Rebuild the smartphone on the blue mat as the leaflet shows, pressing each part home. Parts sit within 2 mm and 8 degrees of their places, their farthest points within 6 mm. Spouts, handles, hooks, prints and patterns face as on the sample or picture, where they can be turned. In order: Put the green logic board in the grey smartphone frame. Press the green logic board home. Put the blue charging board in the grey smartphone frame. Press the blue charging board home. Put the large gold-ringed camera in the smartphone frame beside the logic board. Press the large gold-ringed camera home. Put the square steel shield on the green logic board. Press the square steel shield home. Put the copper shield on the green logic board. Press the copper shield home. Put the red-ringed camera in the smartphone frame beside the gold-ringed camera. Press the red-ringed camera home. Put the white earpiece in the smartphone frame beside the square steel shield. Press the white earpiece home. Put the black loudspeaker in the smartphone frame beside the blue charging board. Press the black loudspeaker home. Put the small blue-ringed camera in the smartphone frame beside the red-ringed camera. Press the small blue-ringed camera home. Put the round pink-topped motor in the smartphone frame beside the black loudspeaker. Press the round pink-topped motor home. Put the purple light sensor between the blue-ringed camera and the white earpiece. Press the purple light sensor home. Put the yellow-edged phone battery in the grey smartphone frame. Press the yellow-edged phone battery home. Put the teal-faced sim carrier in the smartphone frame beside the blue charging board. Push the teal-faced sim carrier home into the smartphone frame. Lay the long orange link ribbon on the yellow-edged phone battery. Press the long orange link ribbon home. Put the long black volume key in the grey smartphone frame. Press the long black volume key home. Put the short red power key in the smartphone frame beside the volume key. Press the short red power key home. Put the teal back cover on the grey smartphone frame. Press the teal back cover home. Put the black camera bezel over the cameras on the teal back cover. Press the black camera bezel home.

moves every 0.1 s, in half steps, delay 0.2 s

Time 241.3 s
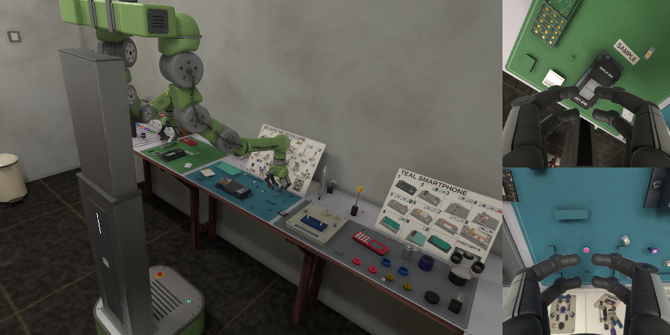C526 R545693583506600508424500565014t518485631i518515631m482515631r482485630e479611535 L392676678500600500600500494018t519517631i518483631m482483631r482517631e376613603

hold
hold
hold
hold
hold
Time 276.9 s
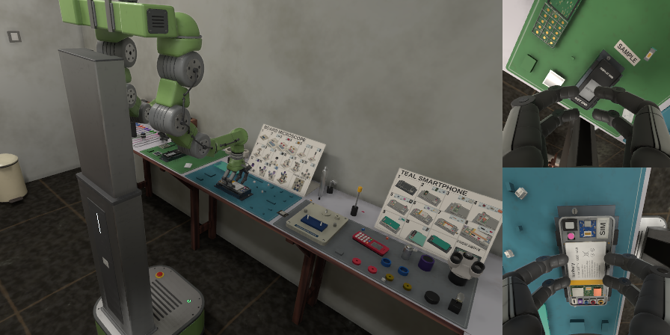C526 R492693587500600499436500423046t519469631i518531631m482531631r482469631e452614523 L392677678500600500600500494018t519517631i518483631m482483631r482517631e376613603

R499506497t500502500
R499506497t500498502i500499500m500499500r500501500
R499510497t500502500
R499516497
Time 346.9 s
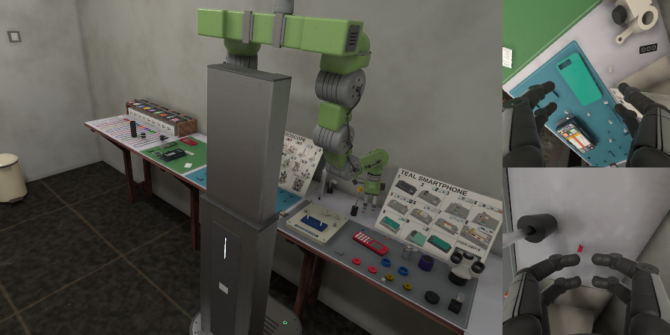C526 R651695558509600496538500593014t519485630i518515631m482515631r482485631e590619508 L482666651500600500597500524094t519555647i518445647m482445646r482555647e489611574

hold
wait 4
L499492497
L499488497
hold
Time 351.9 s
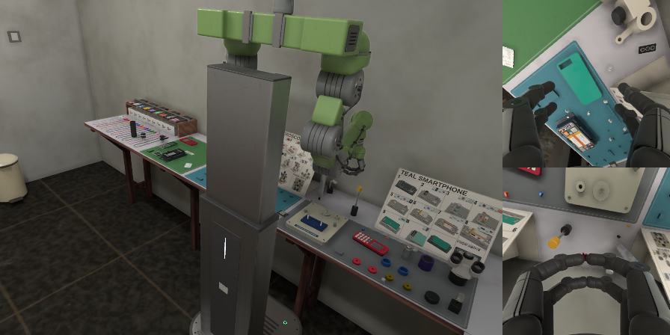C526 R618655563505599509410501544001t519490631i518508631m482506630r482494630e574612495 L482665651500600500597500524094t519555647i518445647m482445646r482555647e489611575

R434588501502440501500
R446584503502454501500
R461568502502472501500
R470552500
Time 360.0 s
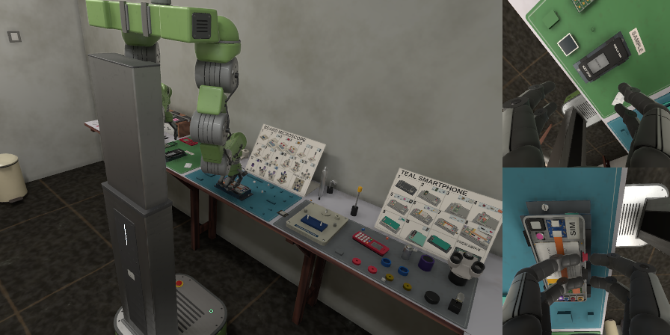C526 R486693580492599507436500423012t519485631i518513631m482513630r482487630e476620501 L389665662500600500597500525094t519555647i518445647m482445646r482555647e397611586

R503500506497500496500t500507500i500494500m500495500r500505500
R505500512495500493500
R504498509t500504500i500494499m500495500r500505500
R502500501t500504500i500495499m500495500r500505500
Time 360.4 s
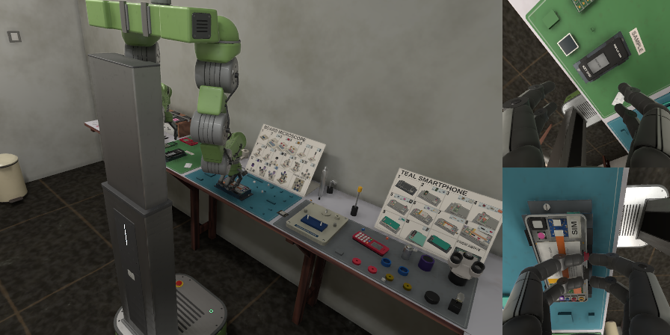C526 R486693581494600506436500423004t519491631i518510631m482511630r482489631e476620502 L389665662500600500597500525094t519555647i518445647m482445646r482555647e397611586

R501502498m500495500r500505500
R502506496t500501499i500497499m500498499r500502499
R500518496501500503500t500502498i500495498m500496498r500504498
R500528496504500505500
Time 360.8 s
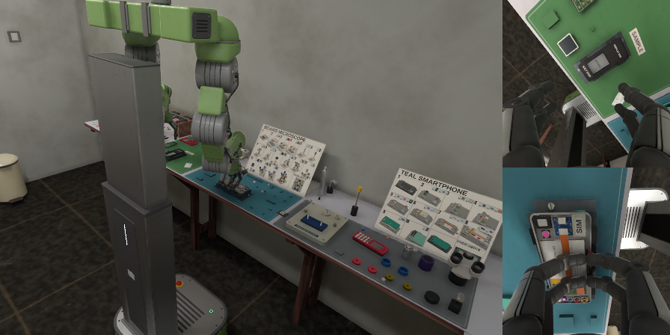C526 R486693582495600505436500423000t519494631i518507631m482507631r482493631e476620504 L389665662500600500597500525094t519555647i518445647m482445646r482555647e397611586

R498526495
R499524493501500503500
R499524493
Ri500497502r500503498
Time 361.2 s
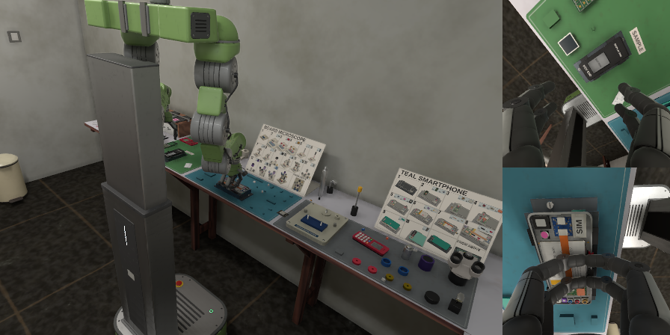C526 R487695583494600507436502423000t519494629i518506627m482506630r482494631e477620504 L389664661500600500597500525094t519555647i518445647m482445646r482555647e397610586

R499518493t500501501m500497499 L504496500t500494500i500502500m500503500r500497500
R502494492t500498501i500501502m500501499r500499499 L513484498i500504500m500506500r500495500
R513468489t500492502i500508503m500507500r500493500 L527474496r500495500
R551452480t500489502i500512502m500511500r500490500 L556480489500496500500t500501500i500501500m500501500r500499500
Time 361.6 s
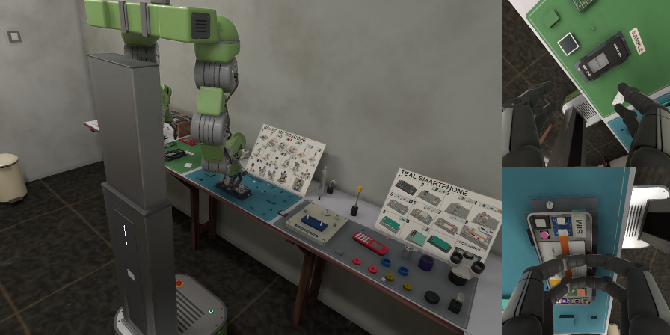C526 R486694582494600506436501423000t519493629i518505628m482506630r482494630e477620504 L389664661500600500597500525091t519553647i518446647m482446646r482554647e397611586

R590454466500500500500t500491501r500490501 L583494481500492500500t500498500i500506500m500506500r500494500
R613464458499500497500 L608512471500486500500t500502500i500502500m500501500r500499500
R620468457497500496500r500497500 L621522472500480500500t500499500i500504500m500505500r500495500
R624472459496500495500 L628532473501476498500i500499500m500499500r500501500
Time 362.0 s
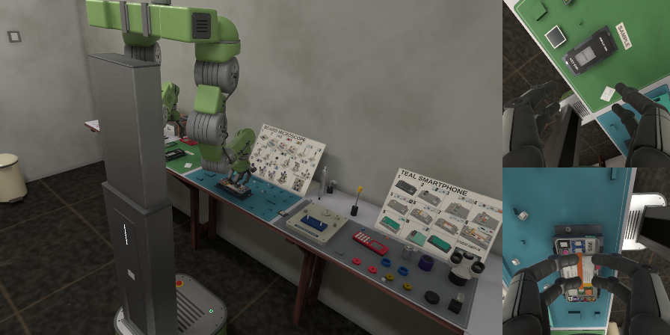C526 R499686578493600506436500423017t519483631i518516630m482516630r482484631e477619502 L402662659499600500596501528084t519550647i518450647m482451646r482549647e400610584

R623476461496500495500t500501500 L629536475501474498500
R623480461496500495500 L626538476501472498500i500499500m500498500
R622480458495500493500 L624540475501472498500
R620482457 L622540474501472498500
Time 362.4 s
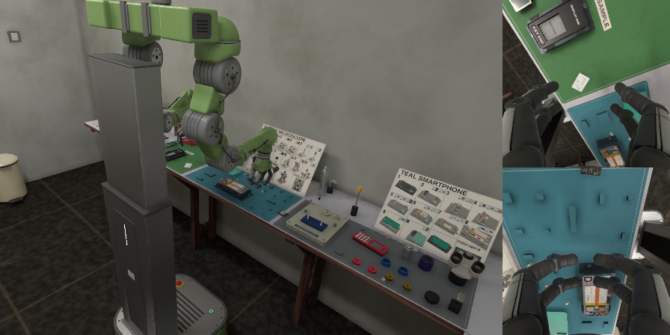C526 R524681570496600504436500423019t519482631i518517631m482517630r482483631e480617505 L428668654499600500590501544083t519550647i518451647m482452646r482549647e405614581

R615484459497500494500 L623542473499472497500
R600486465496500495500 L621542473499474497500
R581488471 L617544476501476498500
R560492480 L604540478502482496500
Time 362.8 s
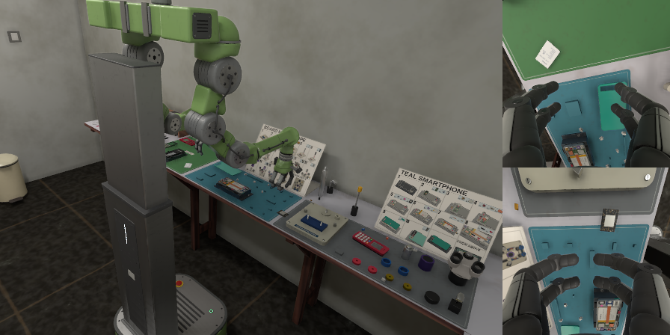C526 R548678562499600502436501423018t519483631i518517631m482517630r482483631e489615510 L454677649499600499579501561083t519550647i518451647m482451646r482549647e413616583

R542494486 L589538482502486496500
R520494492 L564532486
R505496496 L540528492501496498500
L518520496
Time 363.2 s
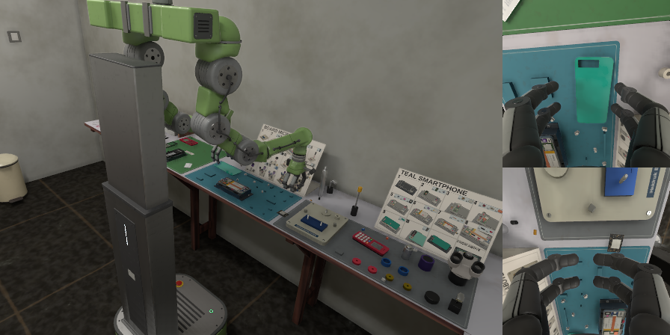C526 R560677558499600501436500423018t519483631i518517631m482517630r482483631e497612513 L474686645499600500571501570083t519550647i518451647m482451646r482549647e423616587

R496498498 L505512498
L498506499
hold
L497500501
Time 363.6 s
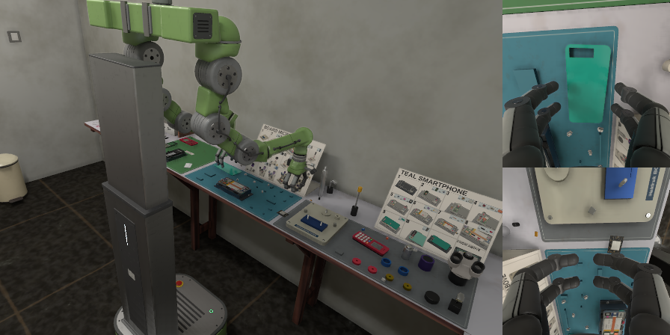C526 R560676558499600500436500423018t519483631i518517631m482517630r482483631e497612513 L478690645499600500570501571083t519550647i518451647m482451646r482549647e426615589

hold
L498500499
hold
hold
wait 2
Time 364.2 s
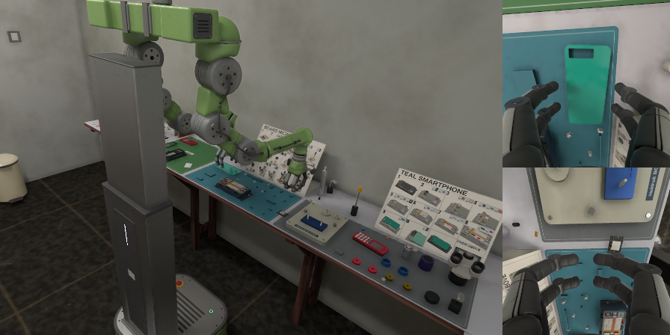C526 R560676558500600500436500423018t519483631i518517631m482517630r482483631e497612513 L478690645499600500571500571083t519550647i518451647m482451646r482549647e426615589

hold
R497498501 L498502499
L497504501
hold
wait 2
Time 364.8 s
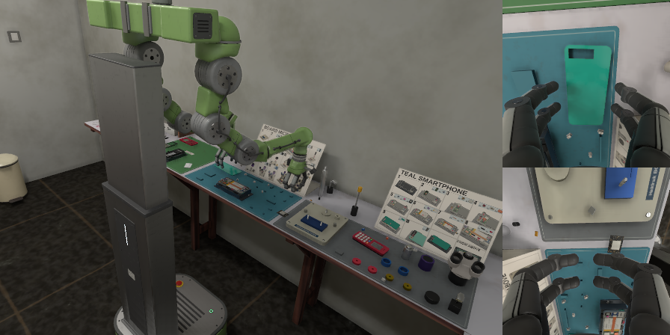C526 R560676558500600500436500423018t519483631i518517631m482517630r482483631e497612513 L478691645499600500571500571083t519550647i518451647m482451646r482549647e426615589

L498508499
L497518501
L496528503
L495530502499500497500
L496522503
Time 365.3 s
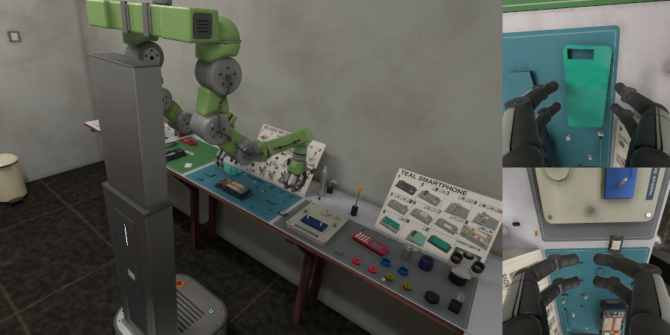C526 R560676558500600500436500423018t519483631i518517631m482517630r482483631e497612513 L478693645500600500571500571083t519550647i518451647m482451646r482549647e427615590

L496516500
hold
hold
hold
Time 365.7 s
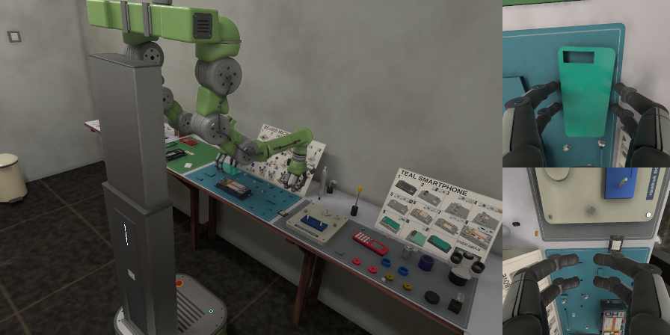C526 R560676558500600500436500423018t519483631i518517631m482517630r482483631e497612513 L478698646501600500571500571083t519550647i518451647m482451646r482549647e427615591

Lt500496500i500503500m500503500r500497500
Lt500491500i500508500m500509500r500491500
Lt500499500i500502500m500502500r500498500
L498500499t500497500i500508500m500506500r500494500
Lt500494500i500512500m500511500r500489500
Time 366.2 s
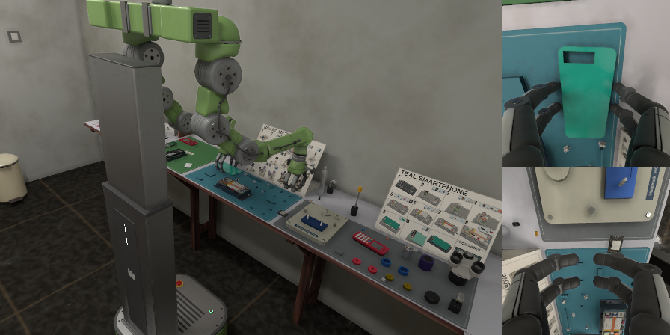C526 R560676558500600500436500423018t519483631i518517631m482517630r482483631e497612513 L478698646500600500571500571079t519546647i518452647m482454646r482547646e427615591

Lt500489499i500517499m500516499r500484499
Lt500491499i500515499
Li500514499
hold
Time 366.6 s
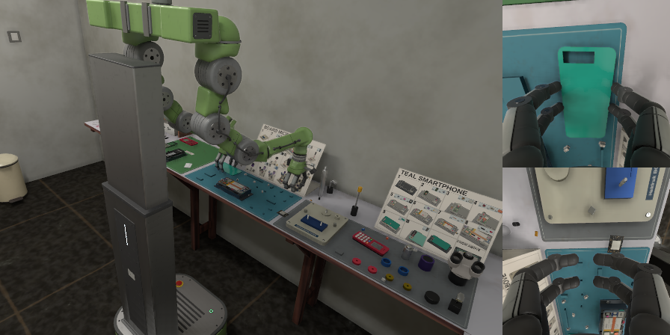C526 R560676558500600500436500423018t519483631i518517631m482517630r482483631e497612513 L478698646500600500571500571071t519543647i518456647m482457647r482543647e427615591

hold
L498496499
L498490499
L499482497
L500474496
L501464489500498500500
L501458480
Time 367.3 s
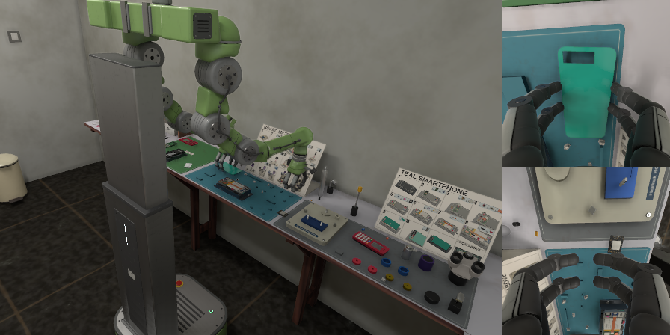C526 R560676558499600500436500423018t519483631i518517631m482517630r482483631e497612513 L478696646501600500571500571071t519543647i518456647m482457647r482543647e426616590

L506464458
L512474434500498500500
L517480405500496500500
L519482383500496500500
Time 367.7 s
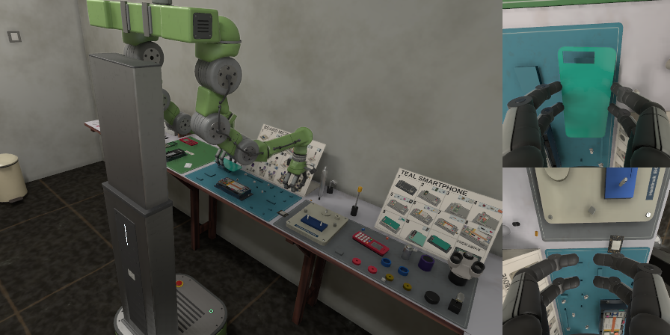C526 R560676558500600500436500423018t519483631i518517631m482517630r482483631e497612513 L479689641501600500570499572071t519543647i518456647m482457647r482543647e424616586

L522484369498496499500
L523488367497494501500
L522492373497494501500
L518494385
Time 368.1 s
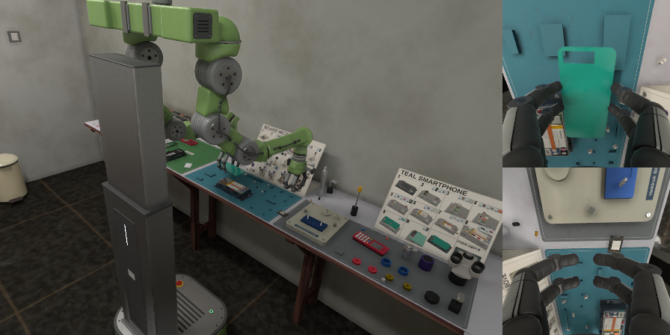C526 R560676558499600500436500423018t519483631i518517631m482517630r482483631e497612513 L483685619501600501568499573071t519543647i518456647m482457647r482543647e419620574

L516496406498498499500
L512498427498498499500
L507512454
L502526474
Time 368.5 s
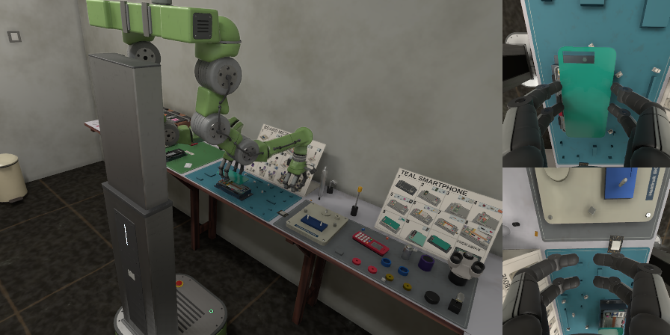C526 R560676558499600500436500423018t519483631i518517631m482517630r482483631e497612513 L487684596500600501566499575071t519543647i518456647m482457647r482543647e415621567

L500526491
L499516497
L498508499
hold
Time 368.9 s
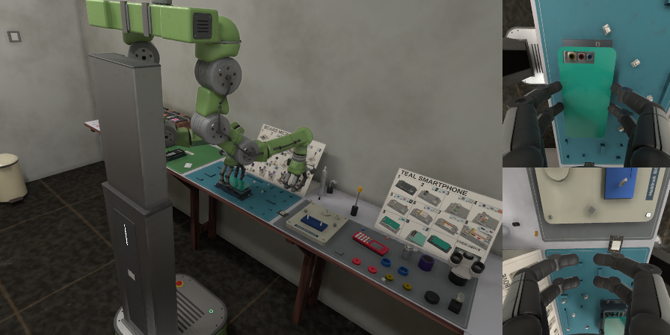C526 R560676558499600500436500423018t519483631i518517631m482517630r482483631e497612513 L488688589500600500565500576071t519543647i518456647m482457647r482543647e415622565

L496502498
hold
hold
hold
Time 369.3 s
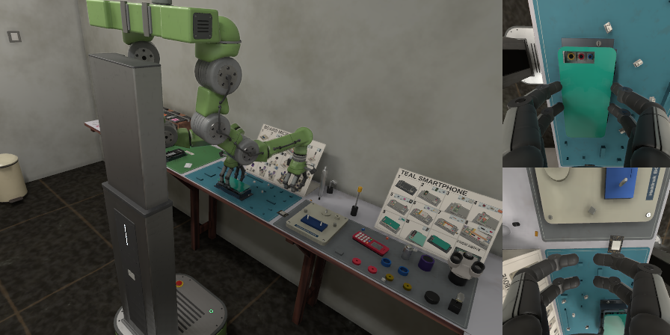C526 R560676558499600500436500423018t519483631i518517631m482517630r482483631e497612513 L488689589501600500565500576071t519543647i518456647m482457647r482543647e415622565

hold
L499502502498500499500
L501504503
L499510502
L497514501
L498510499
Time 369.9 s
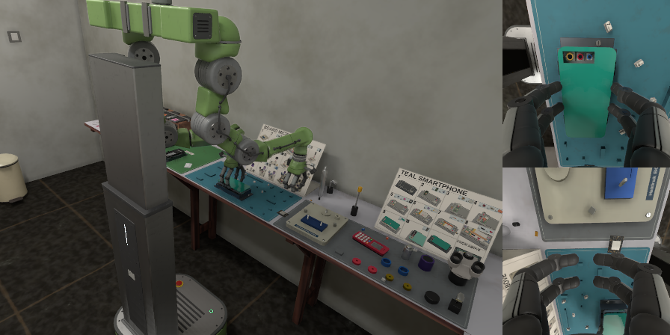C526 R560676558499600500436500423018t519483631i518517631m482517630r482483631e497612513 L489690590501600499565500576071t519543647i518456647m482457647r482543647e415622566

hold
L498500499
L497502501
hold
hold
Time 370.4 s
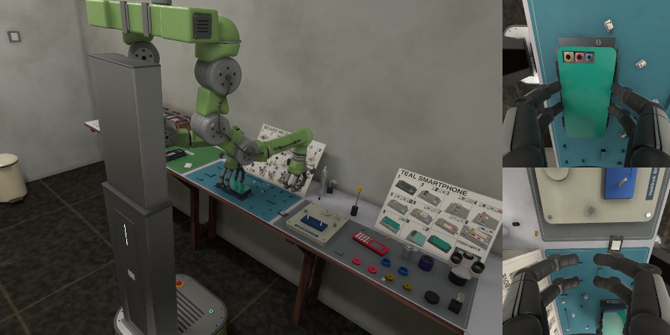C526 R560676558500600500436500423018t519483631i518517631m482517630r482483631e497612513 L489692590501600499565500576071t519543647i518456647m482457647r482543647e415623566

L498500499
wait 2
Lt500496500i500507500m500507500r500493500
L498502499t501500500i500500501m500501500r500500501
Lt500501500i500499500m500499500r500501500
L498498499t500502500i500499500m500498500r500502500
L497486501t500502500i500498500m500498500r500502500
L497476501t500502500i500498500m500498500r500502500
L498480499
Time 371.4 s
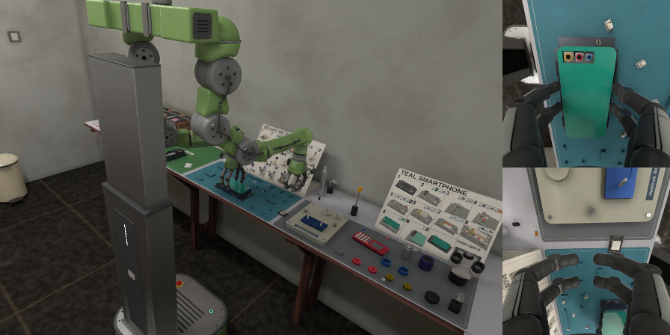C526 R560676558499600500436500423018t519483631i518517631m482517630r482483631e497612513 L489691590501600499565500576075t519545647i518454647m482455647r482545647e415623566

hold
hold
hold
L506498494500498500500t499494500i500505500m500506500r500495500
L510498490502498501500t499488500i500511500m500511500r500489500
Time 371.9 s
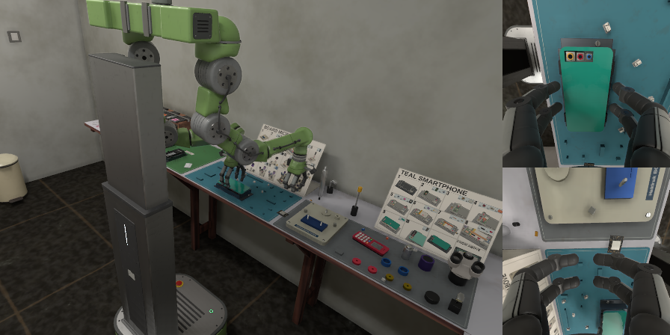C526 R560676558500600500436500423018t519483631i518517631m482517630r482483631e497612513 L489688590501600499565500576077t519547647i518453647m482453647r482547647e415622566

L509500491502498501500t500488500i500512500m500512500r500489500
Lt500488500i500512500m500512500r500488500
Lt500494500i500512500m500511500r500488500
Lt500496499i500506499m500506499r500493499
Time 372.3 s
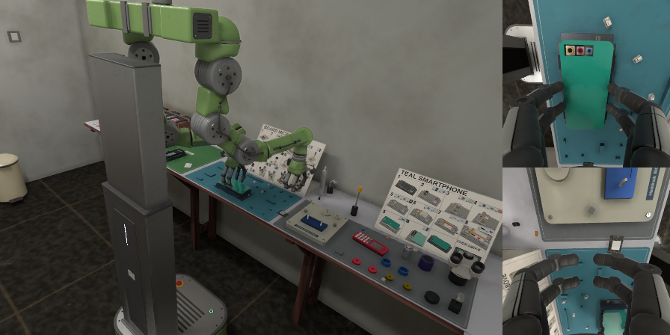C526 R560676558499600500436500423018t519483631i518517631m482517630r482483631e497612513 L490689588500600500564500576059t518537647i518461647m482462647r482539647e416622566

Lt500498500i500502500m500501500r500498500
Lt500499500i500502500m500501500r500498500
Lt500494499i500510498m500509498r500491498
Lt500498500i500502500m500502500r500497500
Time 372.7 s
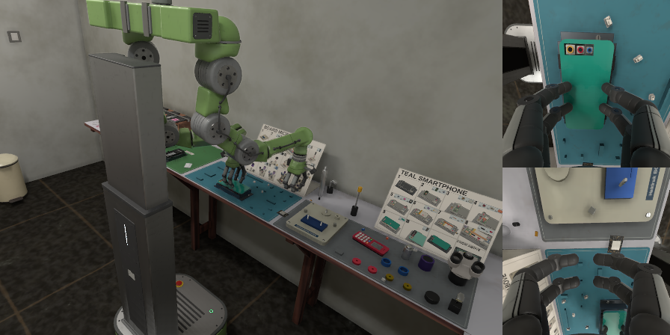C526 R560676558499600500436500423018t519483631i518517631m482517630r482483631e497612513 L490689588500600500564500577043t518530646i518470647m482470646r482529647e416622566

Lt500496499i500505499m500505499r500495499
Lt500501501i500497501m500498501r500503501
hold
L496500498
L498502499
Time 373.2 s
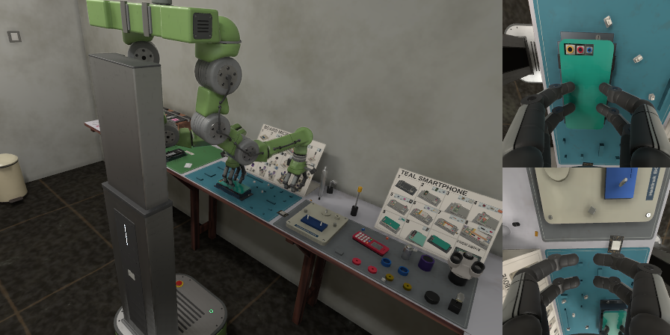C526 R560676558499600500436500423018t519483631i518517631m482517630r482483631e497612513 L490689588500600500564500577035t518526646i518475646m482475646r482525646e416622566

L498506499
L497512501
L496518500
L494528499
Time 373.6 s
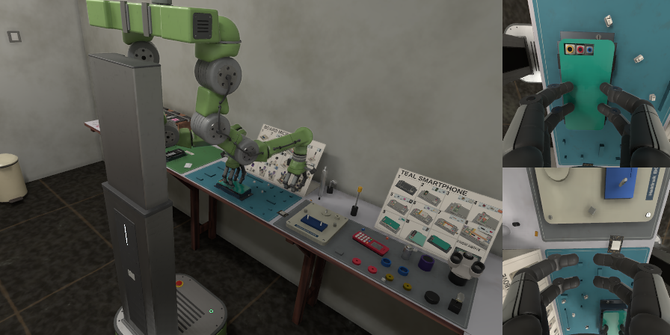C526 R560676558500600500436500423018t519483631i518517631m482517630r482483631e497612513 L491689588501600500564500577038t518527647i518473646m482474646r482527647e416622566

L492538498
L490538497
Lm500500501
Lt500498500i500502501m500502501r500497500
